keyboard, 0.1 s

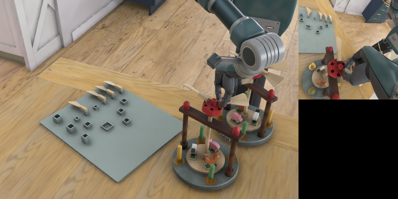R 192 618 790, -6 100 -6, -24 4 97, 6, tips 15 32 124, 16 61 126, 6 45 64, -10 42 58, -22 41 52. Base. Camera 869, 0 62 79, 100 0 0

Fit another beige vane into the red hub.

> d1 r9 s1 x2 middle 0 1 -1 ring 0 -2 4 little 1 -1 2
